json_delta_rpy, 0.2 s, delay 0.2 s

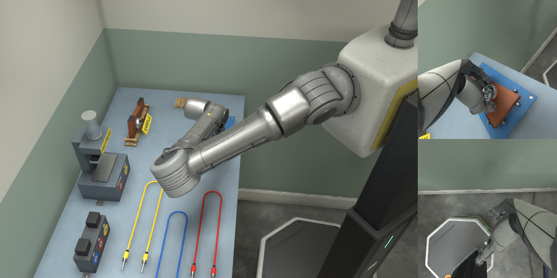R 82 -329 633, -5 72 -69, 26 -66 -70, 104, tips 9 -10 133, 25 112 135, 6 113 135, -11 113 131. L 468 249 867, -2 1 -100, -49 87 2, 47, tips 13 -19 134, 25 -82 135, 6 -82 135, -11 -82 132. Base. Camera -371 835 1904, 58 -38 -72, -55 -83 0

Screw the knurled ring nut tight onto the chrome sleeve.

{"left": {"position": {"x": 0.8, "y": 0.7, "z": 0.2}, "rotation": {"roll": 0.3, "pitch": -0.2, "yaw": 23.8}}}
